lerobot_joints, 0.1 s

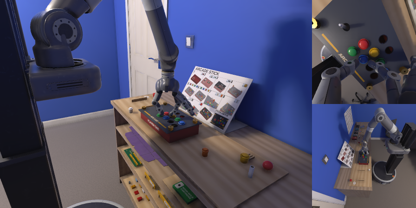R joints -15 41 -16 124 27 23 5, 488 3 107, 0 0 -100, 77 -63 0, 23, tips 0 -25 176, 30 124 157, 0 22 178, -30 124 157. Torso joints 870. Base. Camera -5 -688 477, 49 79 -36, 85 -53 1
{"j1.pos": -15.2, "j2.pos": 41.1, "j3.pos": -16.4, "j4.pos": 123.5, "j5.pos": 27.3, "j6.pos": 22.7, "j7.pos": 4.7, "grip.pos": 15, "thumb_x.pos": 0.0, "thumb_y.pos": -25.1, "thumb_z.pos": 175.6, "index_x.pos": 30.3, "index_y.pos": 124.1, "index_z.pos": 157.0, "middle_x.pos": 0.0, "middle_y.pos": 21.5, "middle_z.pos": 177.9, "ring_x.pos": -30.3, "ring_y.pos": 123.9, "ring_z.pos": 157.1, "t1.pos": 870.4, "forward.pos": 0.0, "left.pos": 0.0, "turn_left.pos": 0.0}

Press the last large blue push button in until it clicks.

{"j1.pos": -15.2, "j2.pos": 41.2, "j3.pos": -16.4, "j4.pos": 123.3, "j5.pos": 27.2, "j6.pos": 22.9, "j7.pos": 4.7, "grip.pos": 10, "thumb_x.pos": 0.0, "thumb_y.pos": -21.1, "thumb_z.pos": 175.6, "index_x.pos": 30.3, "index_y.pos": 124.5, "index_z.pos": 156.6, "middle_x.pos": 0.0, "middle_y.pos": 16.5, "middle_z.pos": 177.9, "ring_x.pos": -30.3, "ring_y.pos": 124.4, "ring_z.pos": 156.7, "t1.pos": 870.4, "forward.pos": 0.1, "left.pos": 0.0, "turn_left.pos": 0.0}
